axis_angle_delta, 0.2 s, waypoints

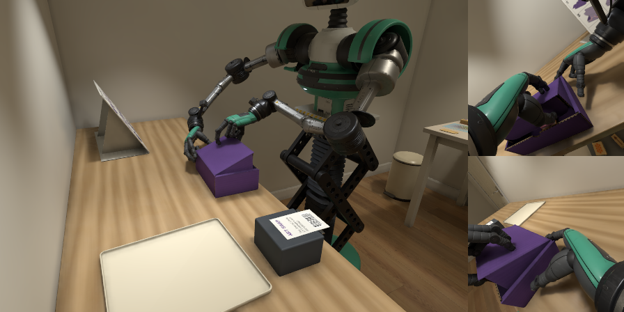R 491 -108 58, -32 79 -52, 93 36 -1, 96, tips 15 -12 123, 25 106 124, 6 106 125, -10 40 66, -21 39 59. L 425 -56 108, 37 -2 -93, -93 6 -37, 52, tips 15 -14 125, 24 -81 126, 6 -81 126, -10 -40 66, -22 -39 60. Base. Camera 830 833 475, -40 -83 -39, -90 44 1

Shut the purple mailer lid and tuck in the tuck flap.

right position: 0.0 0.0 0.0; thumb: 0.0 0.0 0.0; index: -0.1 0.2 -0.1; middle: 0.0 0.0 0.0; ring: 0.0 0.0 -0.1; little: 0.1 0.0 -0.1
left position: -0.1 0.1 -0.1; rotation: 0.02 1.00 0.01 1.2; gripper: 3.8; thumb: 0.0 -0.3 0.0; index: 0.0 0.4 0.0; middle: 0.0 0.6 -0.1; ring: 0.0 0.0 0.0; little: 0.0 0.0 0.0
